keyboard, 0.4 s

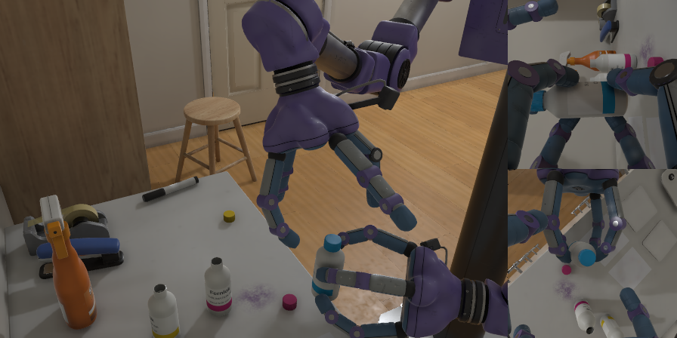R 105 411 531, 26 91 -34, -85 5 -52, 126, tips 0 -78 179, 146 0 157, 0 68 179, -144 0 159. L 111 518 525, -96 3 29, 23 71 67, 54, tips 0 37 178, 36 1 177, -2 -37 178, -38 -1 178. Camera 623, 0 53 85, 100 1 0

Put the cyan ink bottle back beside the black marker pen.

R> a1 f1 w1 k3 q3 l1 x32 thumb 0 13 0 middle 0 -15 0 L> x15
